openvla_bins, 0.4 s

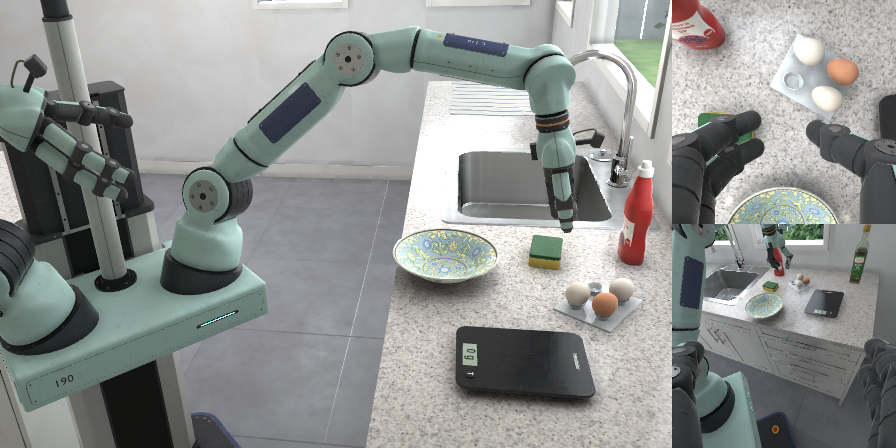R -318 -109 981, 82 31 48, 22 60 -77, 152, tips 0 -92 177, 15 90 178, -15 90 178. L 445 -19 1304, 24 90 35, -22 41 -89, 43, tips 0 34 177, 15 -32 178, -15 -32 178. Camera 749, -4 -89 -45

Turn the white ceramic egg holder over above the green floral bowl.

128 128 128 128 128 128 255 128 128 128 128 128 128 128 128 128 162 159 137 135 91 108 72 128 128 128 128 128 128 128 128 128
